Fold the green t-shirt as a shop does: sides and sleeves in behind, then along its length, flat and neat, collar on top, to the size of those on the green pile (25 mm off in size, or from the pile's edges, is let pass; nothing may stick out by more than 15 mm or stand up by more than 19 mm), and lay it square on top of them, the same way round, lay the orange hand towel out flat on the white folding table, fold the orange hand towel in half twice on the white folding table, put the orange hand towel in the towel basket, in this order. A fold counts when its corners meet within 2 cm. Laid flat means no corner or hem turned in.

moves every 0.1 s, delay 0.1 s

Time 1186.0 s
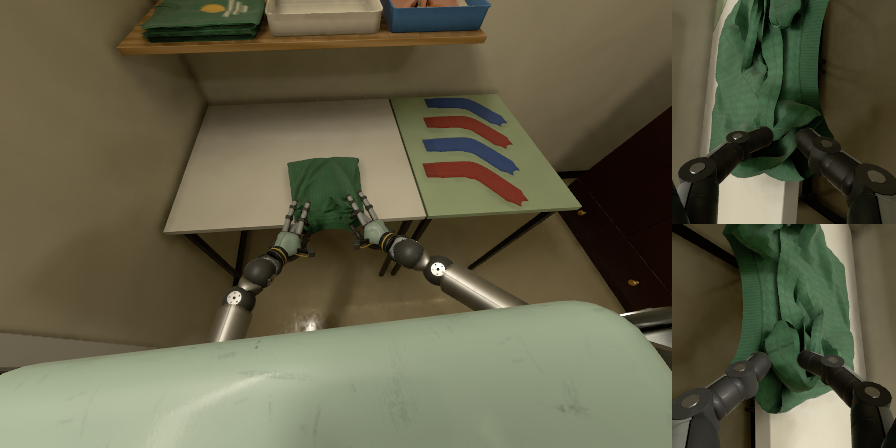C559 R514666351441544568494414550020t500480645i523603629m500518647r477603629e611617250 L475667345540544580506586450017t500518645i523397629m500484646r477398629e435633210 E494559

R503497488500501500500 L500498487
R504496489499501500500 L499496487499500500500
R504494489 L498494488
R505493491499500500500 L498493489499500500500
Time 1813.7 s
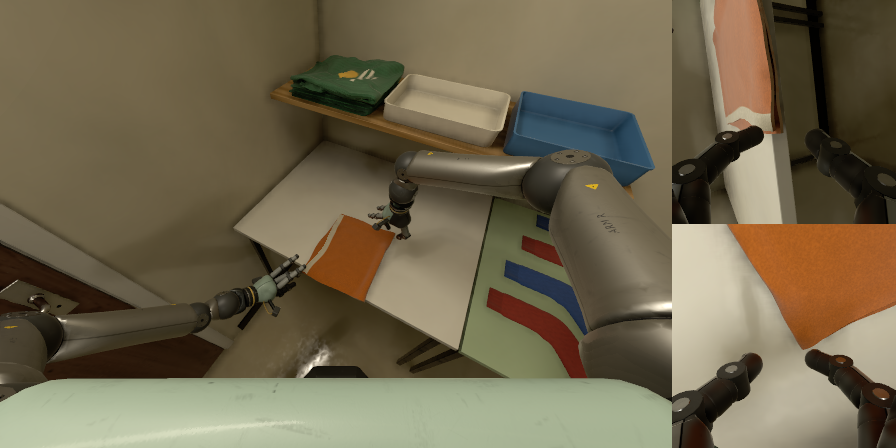C553 R551670371510599510440498580033t500474645i523601631m500524647r477603629e588562317 L462693335571545554464589472032t500526645i523398629m500476646r477398629e375599266 E500553

L491500493500496500500 B500508477
L491499493500496500500 B500508477
L491499492500495500500 B500508477
L491499492500495500500 B500508478
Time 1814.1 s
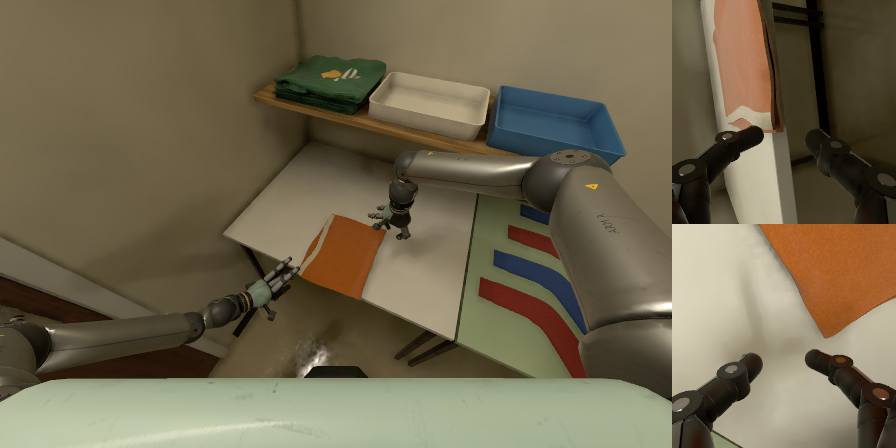C553 R551670371510599510440498580033t500474645i523601631m500524647r477603629e588562316 L457693332567546559466589469032t500526645i523398629m500476646r477398629e372598262 E500553

L491499493500496500500e497498497 B500508479
L492499493501496500500 B499507480
L492499494501496500500 B499507480
L493500493500496500500 B500507480
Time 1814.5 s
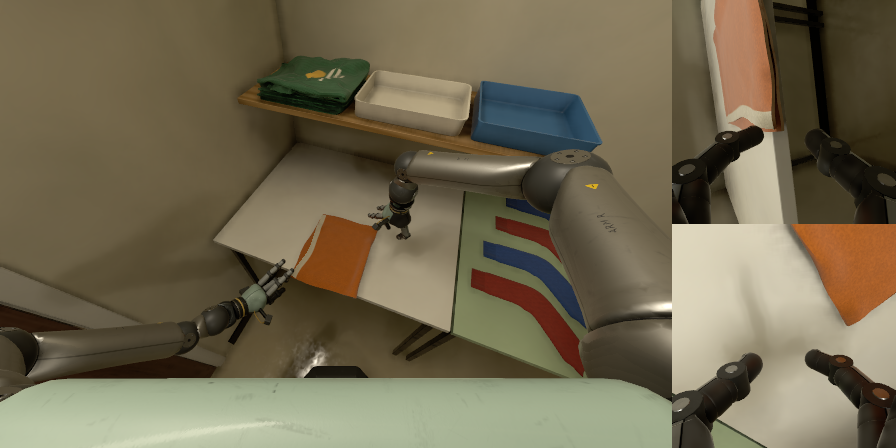C553 R551670371510599510440498580033t500474645i523601631m500524647r477603629e589562316 L453693329563545563468589468032t500526645i523398629m500476646r477398629e371597259 E500553

L494499493500496500500 B500506482
L494499493500497500500 B500506483
L494499494500497501500 B500506484
L494499494500497501500 B500506484
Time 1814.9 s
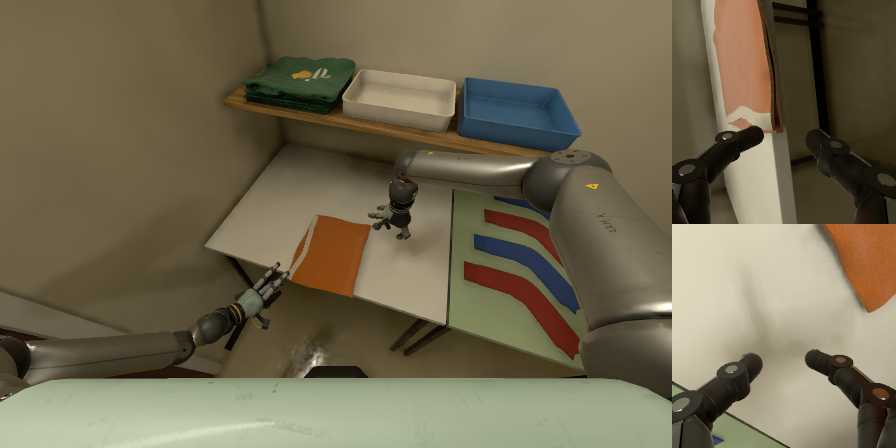C553 R551670371510599510440498580033t500474645i523601631m500524647r477603629e588562316 L450693327560546566470589466032t500526645i523398629m500476646r477398629e370597257 E500553

L495500494500497500500 B500505486
L496499495501497500500 B500505487
L496499495 B500504488
L497499495500498500500 B500504489
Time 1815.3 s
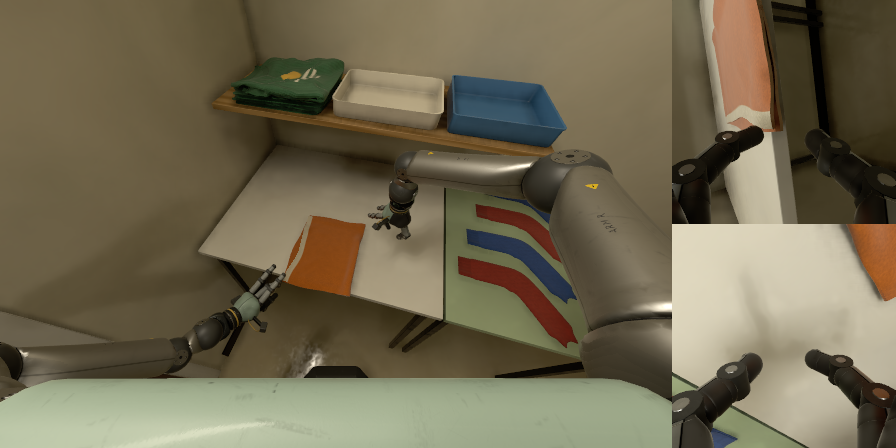C553 R551670371510599510440498580033t500474645i523601631m500524647r477603629e588562316 L447693325556545569471589465032t500526645i523398629m500476646r477398629e370597255 E500553

L497499495 B500503490
L497499496500498500500 B500503491
L498499497 B500502493
L499499497500499500500 B499502494
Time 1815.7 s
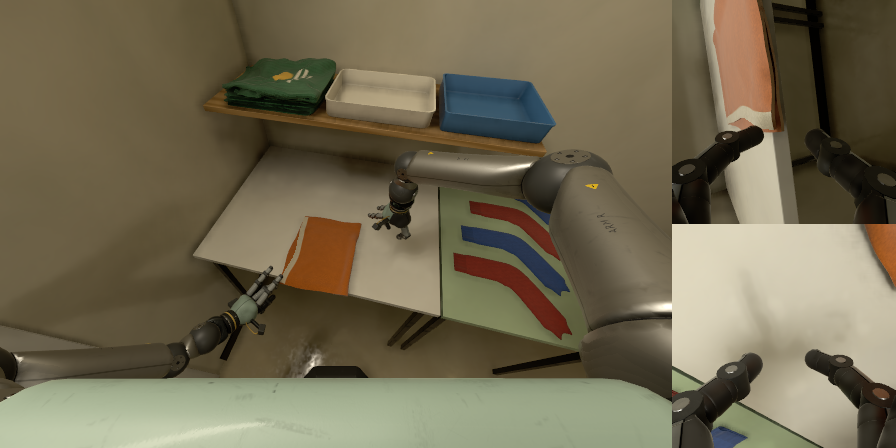C553 R551670371510599510440498580033t500474645i523601631m500524647r477603629e588562317 L446693323555546570472589464032t500526645i523398629m500476646r477398629e369597253 E500553

L499500497500499500500 B499502495
L499500498 B500502496
hold
L500499499
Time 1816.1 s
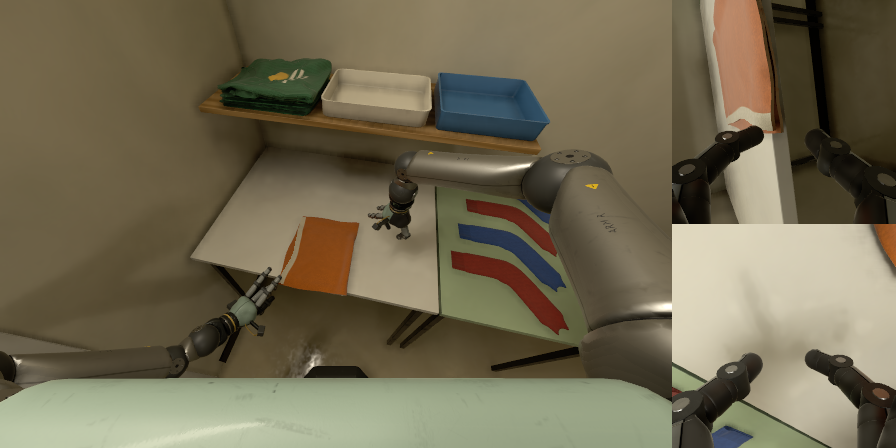C553 R551670371510599510440498580033t500474645i523601631m500524647r477603629e588562317 L445693323554546571473589464032t500526645i523398629m500476646r477398629e369597253 E500553

hold
hold
hold
hold
Re499502501 Le498501500
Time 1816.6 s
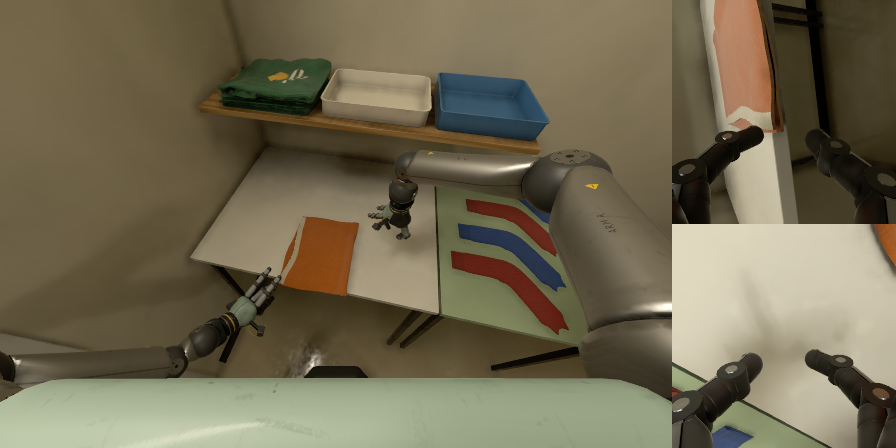C553 R551670371510599510440498580033t500474645i523601631m500524647r477603629e588562317 L445693323554546571473589463032t500526645i523398629m500476646r477398629e369597252 E500553

R501498499e500504500 L501498500e496502500
R501498499e502505500 Le495503500
Re502506500 L501498499e494504499
Re502508500 Le493506498
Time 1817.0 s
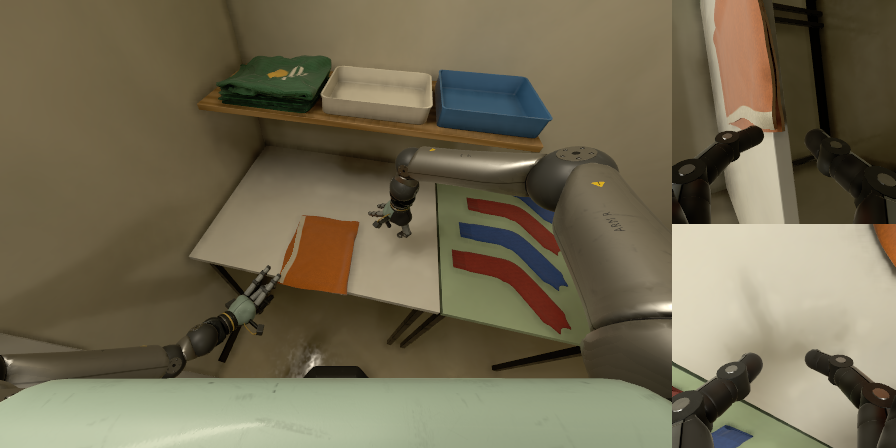C553 R551666371510599510440498580033t500474645i523601631m500524647r477603629e589560317 L445689323554546571473589463032t500526645i523398629m500476646r477398629e367594252 E500553

Re502509500 Le492506498
Re502510500 Le492506498
Re502509500 Le493506498
Re501508500 Le494506498
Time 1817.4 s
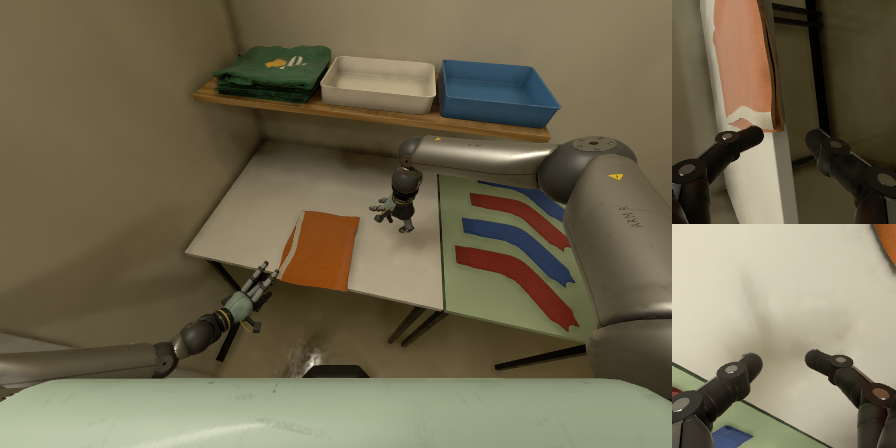C553 R551658371510599511440498580033t500474645i523601631m500524647r477603629e591555316 L445680323554546571473589463032t500526645i523398629m500476646r477398629e363588251 E500553

Re500508500 L501500499e495506498
R500500499e500507500 Le496505499
Re499505500
R501500499
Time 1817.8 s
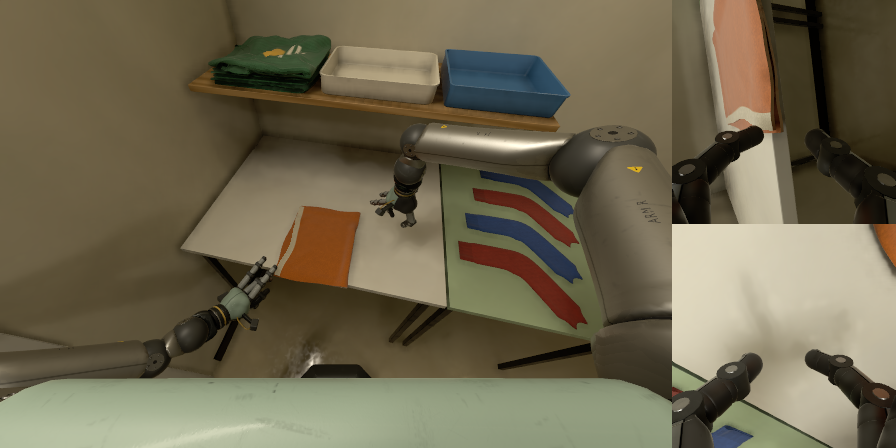C553 R551652371510599510440498580033t500474645i523601631m500524647r477603629e592552316 L445675323554546571473589463032t500526645i523398629m500476646r477398629e362584250 E500553

hold
hold
hold
hold
R502499498502500504500t500498500m500502500 Lt500502500m500498500
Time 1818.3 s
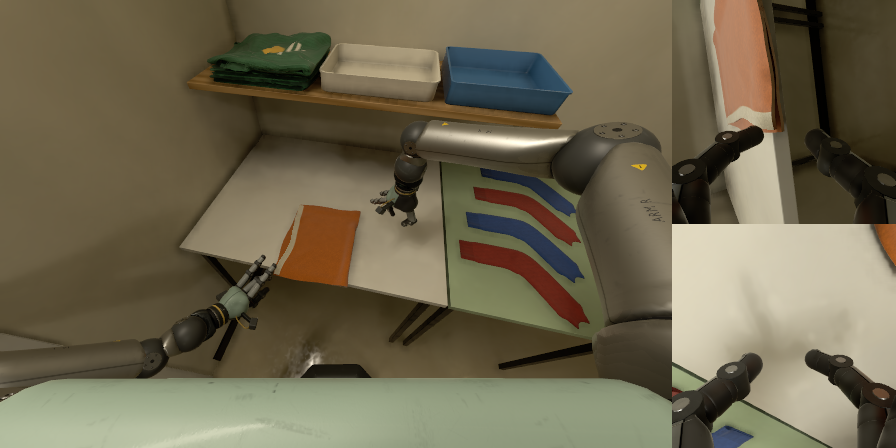C553 R551651371510599510440498580033t500474645i523601631m500524647r477603629e592551316 L445673323554546571473589463032t500526645i523398629m500476646r477398629e361583250 E500553

R503499498505500507500t500495500m500505500 L501500500t500505500m500494500
R505499497506499508500m500505500 Lt500506500
R504499497506499508500t500496500m500504500
R503500497506499509500 L501499500500501500500
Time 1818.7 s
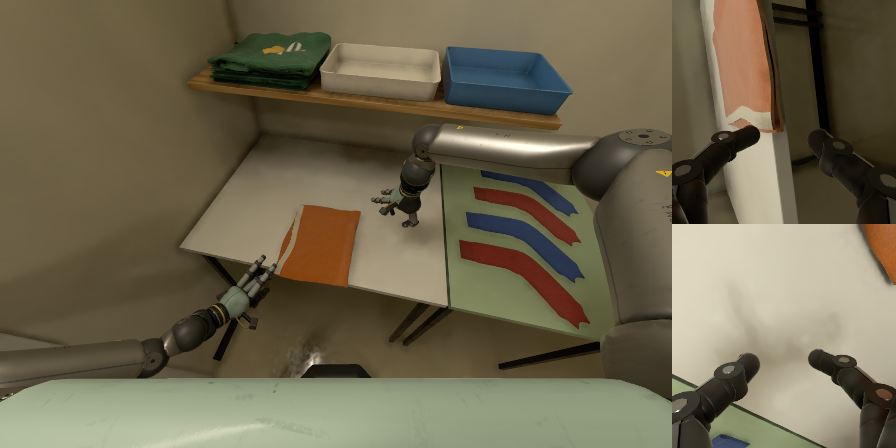C553 R552651370502599516440489579040t500471645i523601631m500528647r477603629e600552312 L445674323554546571473589463039t500529645i523398629m500472646r477398629e362584250 E500553

R502500497506499509500
R503500497506500509500 L500500500
R503500497506500509500
R502500496506499510500 L501500500
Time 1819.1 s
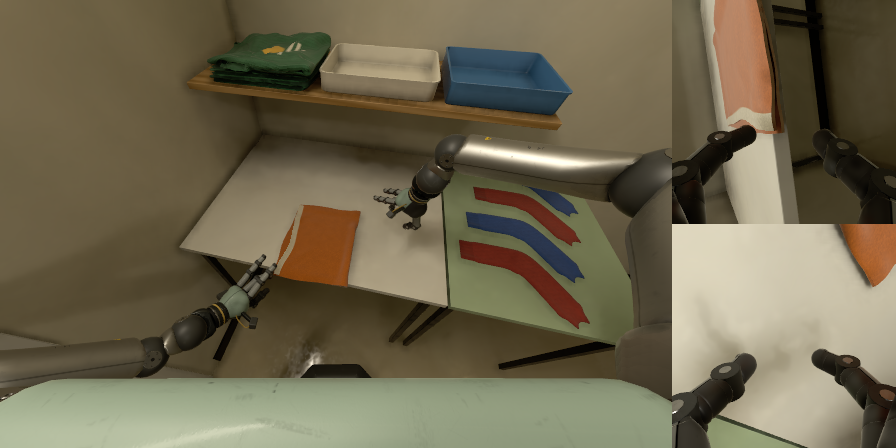C553 R552651370489596525442474577043t500469645i523601631m500530647r477603629e611554305 L445674323555546570472589464044t500532645i523398629m500470646r477398629e361583250 E500553

R502500495506499510500
R502500495507499510500
R501500495507499511500 L500500500500501500500
R501500495507499511500
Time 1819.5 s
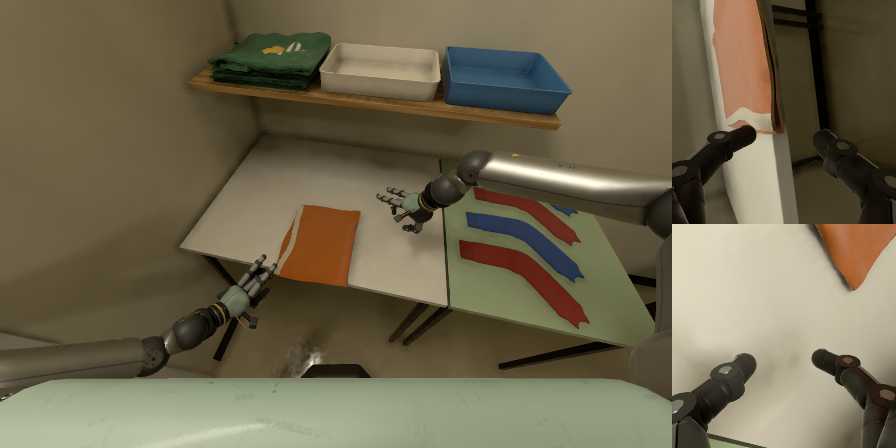C553 R553651369475591533445459573043t500469645i523601631m500530647r477603629e620557297 L445674323555546570472589464044t500532645i523398629m500470646r477398629e361584250 E500553

R501501494508499511500 L500500501
R501500493508499512500
R500500493508499512500
R500500492508499512500 L501499500500501500500
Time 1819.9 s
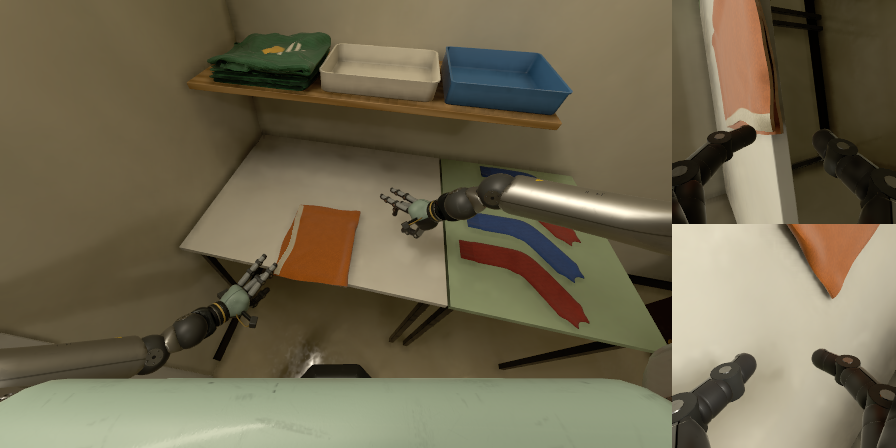C553 R552651367460582542453443567043t500469645i523601631m500530647r477603629e629561286 L445674324555546570472589464044t500532645i523398629m500470646r477398629e361584251 E500553

R499501491508500512500 L500500501
R496501486510501510500
R492502480512502507500
R486503472512503505500e507510482 L501500500501501500500
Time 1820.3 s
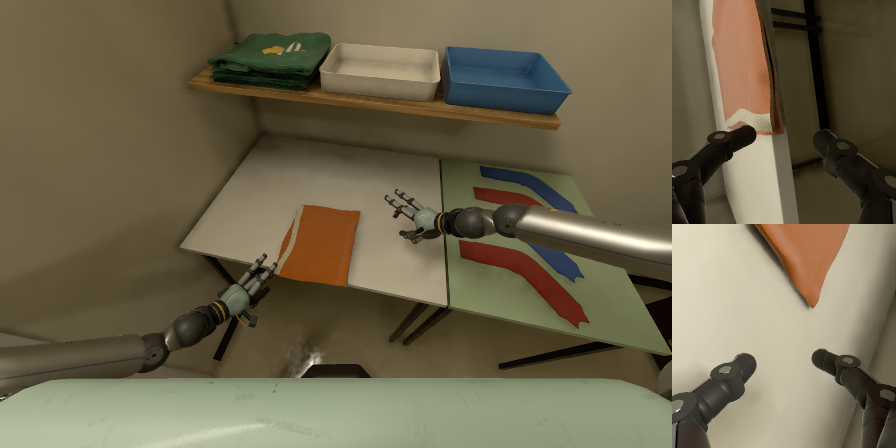C553 R551651363448568552463428559043t500469645i523601631m500530647r477603629e634566276 L445674324556546569472589464044t500532645i523398629m500470646r477398629e361584251 E500553

R481504465512504505500e504512485
R477505463512504505500 L500500500
R476506462511504505500 L500500500
R475505465509504504500
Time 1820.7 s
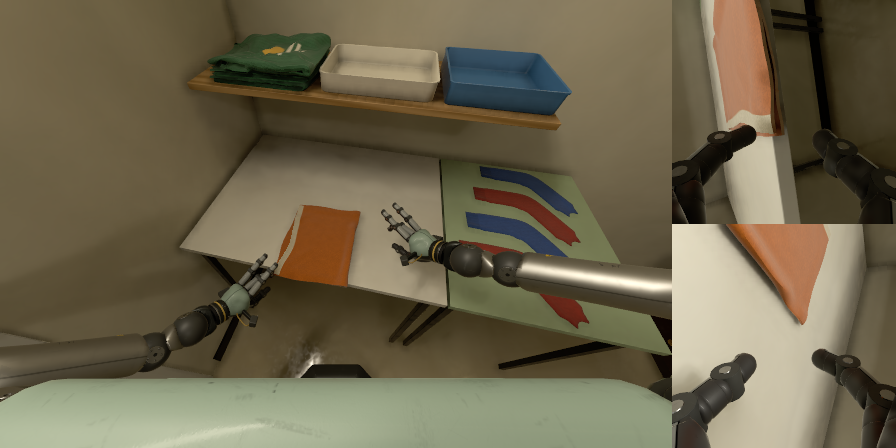C553 R542653348447552567473415545044t500469645i523601631m500530647r477603629e636574269 L445675325557545569471589465044t500532645i523398629m500470646r477398629e362584251 E500553

R476504470507505502500 L500500500
R475505474504507500500 L500500500500501500500
R474505476502508499500 L500500501
R472504477501507499500e478535510
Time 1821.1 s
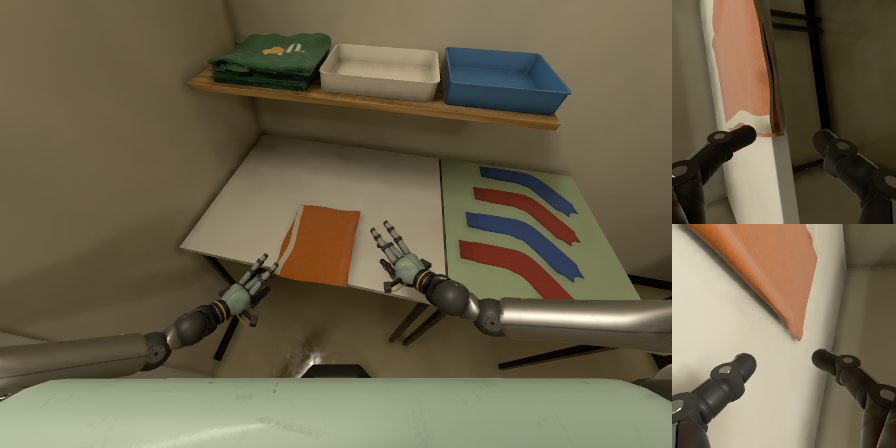C553 R532655336452546575478411540044t500469645i523601631m500530647r477603629e630587269 L445675325557545568471589465044t500532645i523398629m500470646r477398629e362584252 E500553

R473505479501507499500e474537509
R474506480501507499500e470540505 L500500500
R476506481501507499500e468540501 L500500500500501501500
R477507483501507499500
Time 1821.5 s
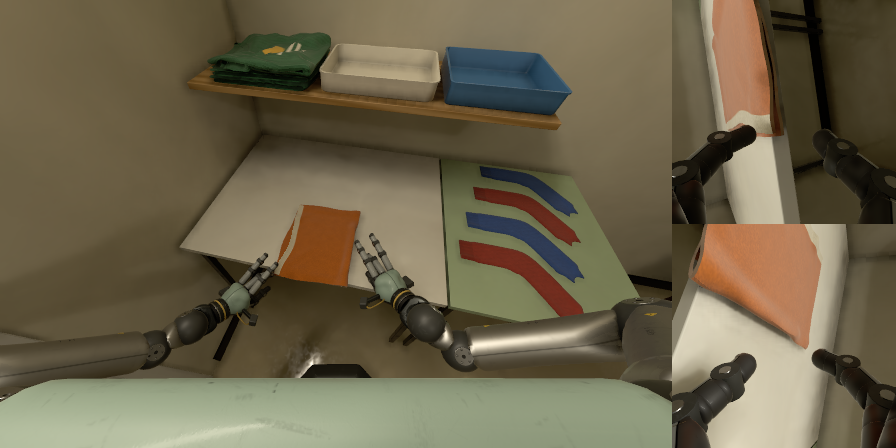C553 R522657328460546579480411541044t500469645i523601631m500530647r477603629e622599272 L445675326557545568471589465044t500532645i523398629m500470646r477398629e362584252 E500553

R479508485501506500500 L501499500
R481510485500505500500e472532487 L501500500
R483512486e477528481
R485515487501502500500e479525478
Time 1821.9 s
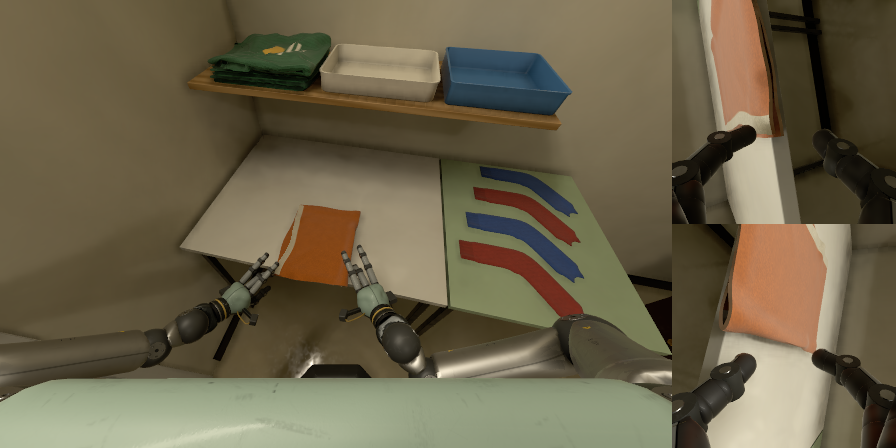C553 R513661322467546583483411543044t500469645i523601631m500530647r477603629e609614269 L446675326557546568470589465044t500532645i523398629m500470646r477398629e362584252 E500553

R486517489501503500500e480522477 L501499500500501500500
R486519489e481520476
R488519490500502500500e484516478
R493512494e490509486
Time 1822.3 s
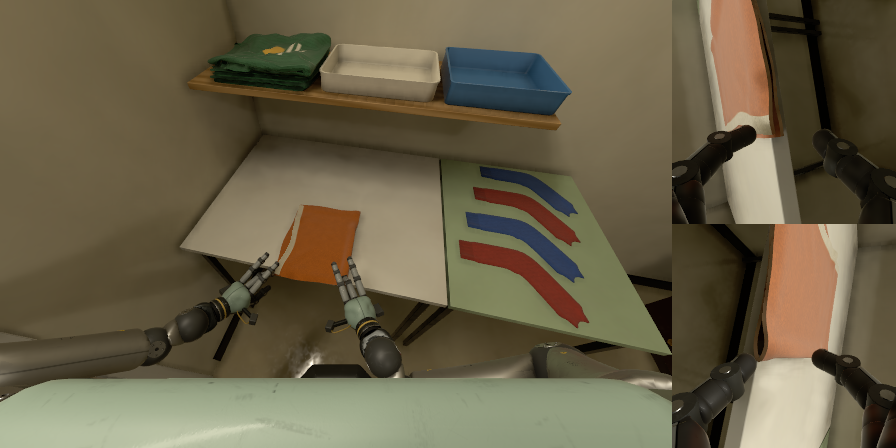C553 R506670316470545584485411543044t500469645i523601631m500530647r477603629e598625256 L446675326558546567470589465044t500532645i523398629m500470646r477398629e362584252 E500553

Re497503496
hold
hold
hold
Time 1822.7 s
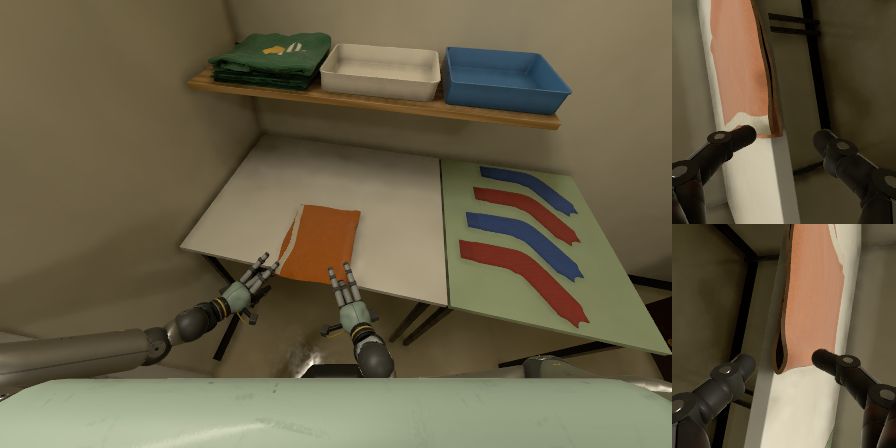C553 R504672316471545584485411543044t500469645i523601631m500530647r477603629e598626255 L446675326558546567470589465044t500532645i523398629m500470646r477398629e362584252 E500553

hold
hold
L502499499
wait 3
R501501499 L501500500
